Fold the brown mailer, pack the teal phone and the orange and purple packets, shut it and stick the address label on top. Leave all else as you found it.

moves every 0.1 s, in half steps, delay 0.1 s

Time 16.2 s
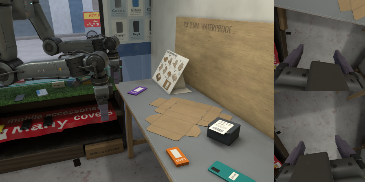C522 R460599441500600500528500404094e371553451 L462598543500600500528500404094e373548562

hold
B503496500
B511486500
B520473500
B527464500
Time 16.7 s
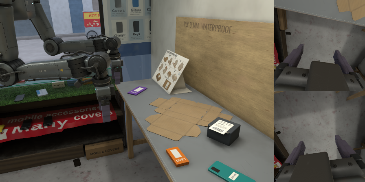C522 R464599439500600500528500404094e373553449 L466598541500600500528500404094e376548560

B530461500
B528464500
B520473500
B510487500
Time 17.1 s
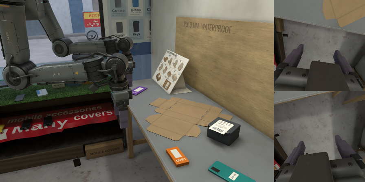C522 R481599426500600500528500404094e390553437 L483598528500600500528500404094e392548548

hold
hold
hold
hold
